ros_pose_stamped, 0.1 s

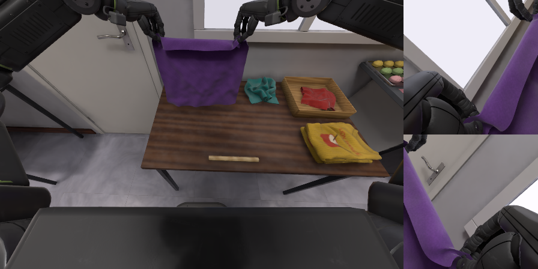R 598 -113 1140, 28 21 -94, 75 55 35, 0, tips 13 32 103, 17 44 105, 4 45 105, -11 39 102, -23 40 92. L 598 134 1140, 27 -23 -94, -72 60 -35, 0, tips 13 -36 103, 17 -47 105, 3 -44 104, -11 -41 103, -23 -42 92. Base. Head 0 58. Camera 123 0 1336, 53 0 -85, 0 -100 0
right_pose: {position: {x: 0.5984, y: -0.1132, z: 1.1403}, orientation: {x: 0.444, y: 0.878, z: 0.159, w: 0.081}}
right_gripper: {position: 0.0000}
right_thumb: {thumb_x: 0.0134, thumb_y: 0.0322, thumb_z: 0.1034}
right_index: {index_x: 0.0172, index_y: 0.0440, index_z: 0.1050}
right_middle: {middle_x: 0.0036, middle_y: 0.0446, middle_z: 0.1049}
right_ring: {ring_x: -0.0109, ring_y: 0.0393, ring_z: 0.1025}
right_little: {little_x: -0.0235, little_y: 0.0399, little_z: 0.0921}
left_pose: {position: {x: 0.5984, y: 0.1338, z: 1.1397}, orientation: {x: -0.418, y: 0.891, z: -0.162, w: 0.075}}
left_gripper: {position: 0.0000}
left_thumb: {thumb_x: 0.0130, thumb_y: -0.0361, thumb_z: 0.1026}
left_index: {index_x: 0.0167, index_y: -0.0469, index_z: 0.1050}
left_middle: {middle_x: 0.0028, middle_y: -0.0442, middle_z: 0.1043}
left_ring: {ring_x: -0.0108, ring_y: -0.0412, ring_z: 0.1026}
left_little: {little_x: -0.0229, little_y: -0.0424, little_z: 0.0916}
base: {forward: 0.0000, left: 0.0000, turn_left: 0.000}
head: {pan: 0.002, tilt: 1.011}

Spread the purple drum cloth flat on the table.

right_pose: {position: {x: 0.6413, y: -0.1149, z: 1.1317}, orientation: {x: 0.443, y: 0.876, z: 0.172, w: 0.088}}
right_thumb: {thumb_x: 0.0150, thumb_y: 0.0474, thumb_z: 0.0971}
right_index: {index_x: 0.0167, index_y: 0.0342, index_z: 0.1005}
right_middle: {middle_x: 0.0038, middle_y: 0.0397, middle_z: 0.1025}
right_ring: {ring_x: -0.0109, ring_y: 0.0395, ring_z: 0.1023}
left_pose: {position: {x: 0.6413, y: 0.1337, z: 1.1320}, orientation: {x: -0.417, y: 0.888, z: -0.175, w: 0.082}}
left_thumb: {thumb_x: 0.0142, thumb_y: -0.0495, thumb_z: 0.0967}
left_index: {index_x: 0.0165, index_y: -0.0366, index_z: 0.1008}
left_middle: {middle_x: 0.0033, middle_y: -0.0407, middle_z: 0.1025}
left_ring: {ring_x: -0.0108, ring_y: -0.0411, ring_z: 0.1026}
left_little: {little_x: -0.0230, little_y: -0.0423, little_z: 0.0916}
base: {forward: 0.0001, left: -0.0001, turn_left: 0.000}
head: {pan: 0.003, tilt: 1.010}
